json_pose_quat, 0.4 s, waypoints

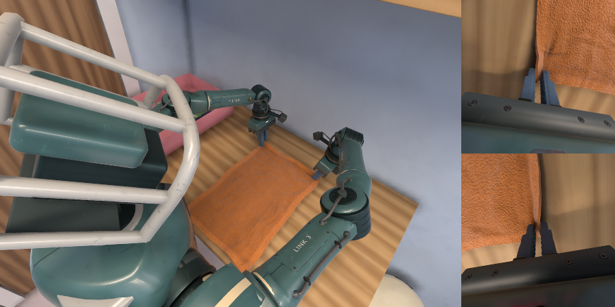R 636 -118 787, 0 21 -98, 100 0 0, 10. L 635 127 787, 0 -20 -98, -100 0 0, 10. Base. Camera 14 -270 1475, 51 47 -72, 69 -72 2
{"right": {"position": [0.636, -0.118, 0.787], "rotation": [0.073, -0.705, -0.702, -0.075], "gripper": 0.010}, "left": {"position": [0.635, 0.127, 0.787], "rotation": [0.070, 0.702, -0.705, 0.072], "gripper": 0.010}, "base": [0.000, 0.000, 0.000]}

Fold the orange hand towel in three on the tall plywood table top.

{"right": {"position": [0.642, -0.118, 0.788], "rotation": [0.059, -0.704, -0.703, -0.088], "gripper": 0.019}, "left": {"position": [0.638, 0.127, 0.787], "rotation": [0.058, 0.701, -0.706, 0.084], "gripper": 0.019}}
